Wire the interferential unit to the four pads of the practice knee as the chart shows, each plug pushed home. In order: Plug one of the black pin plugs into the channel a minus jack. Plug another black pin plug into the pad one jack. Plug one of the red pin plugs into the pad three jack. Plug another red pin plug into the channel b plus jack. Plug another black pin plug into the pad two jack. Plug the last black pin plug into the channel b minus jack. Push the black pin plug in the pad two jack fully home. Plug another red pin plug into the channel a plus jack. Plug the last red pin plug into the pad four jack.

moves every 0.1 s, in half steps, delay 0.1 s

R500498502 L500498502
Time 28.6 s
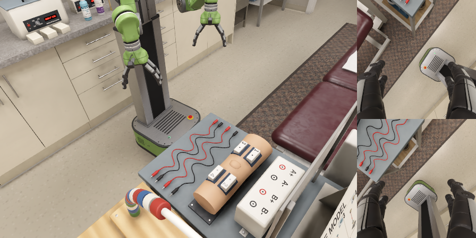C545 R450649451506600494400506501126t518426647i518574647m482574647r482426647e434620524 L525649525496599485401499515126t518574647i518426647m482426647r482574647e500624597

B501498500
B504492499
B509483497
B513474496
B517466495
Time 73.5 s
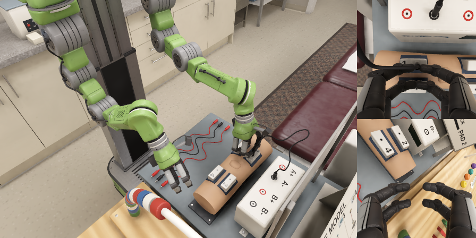C545 R490672345541582460516450415022t519481631i518519631m482519631r482481631e416657418 L549685384517597482430500429008t518512631i518489630m482493629r482507629e497628460

Lt500502500i500497500m500498500r500502500
L499498504t500505500i500494500m500493500r500507500
L489478517499502499500t500506500m500491501r500509501
L477456534500506497500t500504500i500497500e481508527
Re503504497 L471438553503514492500t501500500r500505501e471506542
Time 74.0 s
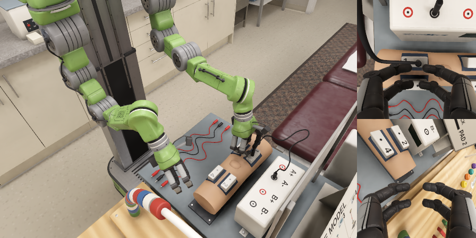C545 R491672344541582460516450415022t519481631i518519631m482519631r482481631e416657418 L548683386518597482429500430020t518519631i518483630m482486630r482514630e496629462

L471432568506524489500t500499500i500499500m500497501r500503501
L481436575510534485500t501500500i500498500m500497500r500503500
L492446575512540480500t500501500r500502500e473512552
L502456571513544479500
L506464567513544479500
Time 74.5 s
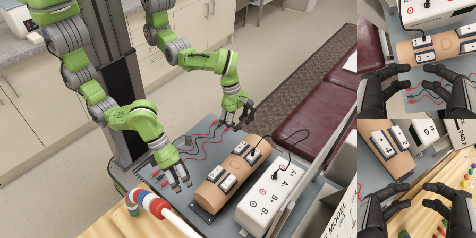C545 R490672345541582460516450415022t519481631i518519631m482519631r482481631e416657417 L543667403527595481414515452022t519519631i518481630m482481630r482519630e488631475

L508470565514544483500
L505478568519544485500
L502488568523544489500
L498498566527542493500
L495512564531538500500
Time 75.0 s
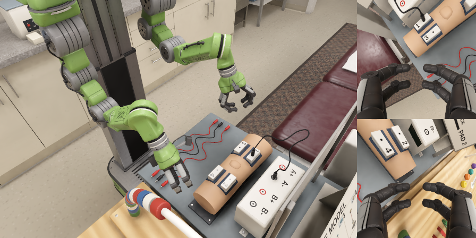C545 R491672345541582460516450415022t519481631i518519631m482519631r482481631e416658417 L545662420532593483405531492022t519519631i518481630m482481630r482519630e482634486

L491520559537532506500
L487532552541526510500
L485542545544522513500
L484550538545518515500
L484556535547516513500
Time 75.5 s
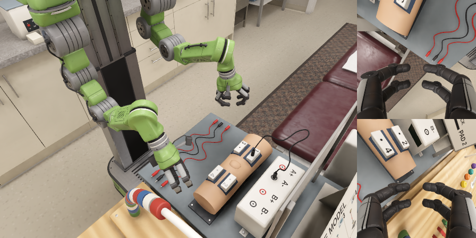C545 R491672345541582460516450415022t519481631i518519631m482519631r482481631e416658417 L542670435523597509406520526023t519519631i518481630m482481630r482519630e482632488

L487568530548514509500
L490576521548510503500
L493580513544506499500
L497576506537504495500
L499564501528504492500
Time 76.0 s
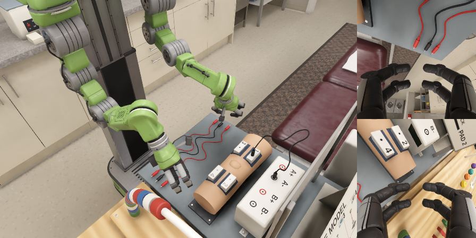C545 R491672345541582460516450415022t519481631i518519631m482519631r482481631e416658417 L539688441521586546408501539023t519519631i518481630m482481630r482519630e485634479

L500546500520502492500
L500524500
L500508500501500499500
L499500501
hold
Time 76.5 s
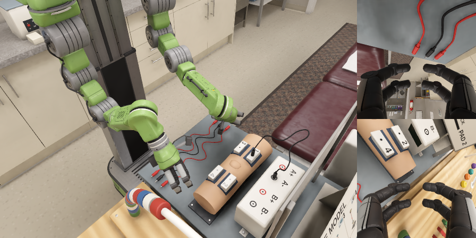C545 R491672345541582460516450415022t519481631i518519631m482519631r482481631e416658417 L540697441525579556408500540023t519519631i518481630m482481630r482519630e487637473

hold
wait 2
L500500500
hold
Le500514503
L500500503
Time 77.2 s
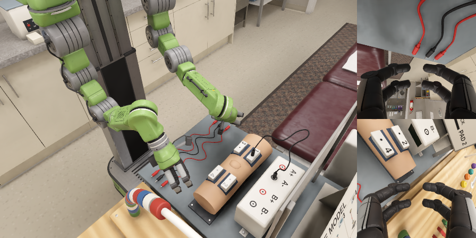C545 R491672345541582460516450415022t519481631i518519631m482519631r482481631e416658417 L540697441525579556408500540023t519519631i518481630m482481630r482519630e487638473

hold
Re497488503 L499506501506500497500
L496516499516502493500
L494524497523502489500
L496528496524502488500
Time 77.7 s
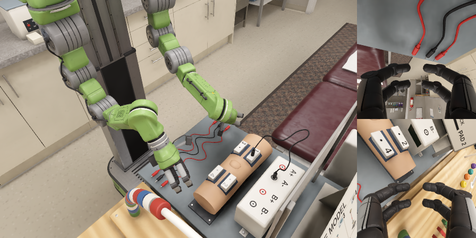C545 R491672345541582459515450415022t519481631i518519631m482519631r482481631e416656418 L540698441527575560409500540023t519519631i518481630m482481630r482519630e487638470

L497528497524500488500
L497530497523500489500
L497528500520502492500
L499522501513502493500
L500514503
